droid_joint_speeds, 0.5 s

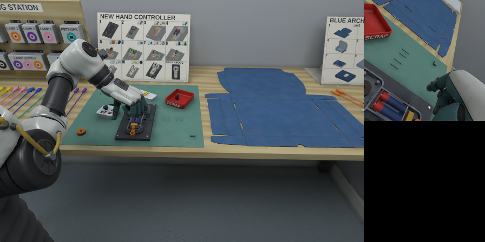R joints 1 10 100 -27 -104 93, 339 -394 61, 0 0 -100, -16 -99 0, 70, tips 15 -11 123, 15 104 124, 6 44 75, -10 41 66, -22 39 60. Torso joints 413. Base. Camera -224 -463 458, 79 -12 -60, -14 -99 1

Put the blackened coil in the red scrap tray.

[0.09, 0.00, -0.10, 0.00, 0.02, -0.01, 0.49, 0.001, 0.031, 0.002, -0.001, -0.030, 0.003, 0.000, 0.000, 0.000, 0.000, 0.000, 0.000, 0.000, 0.000, 0.000, 0.000, 0.000, 0.000, 0.000]
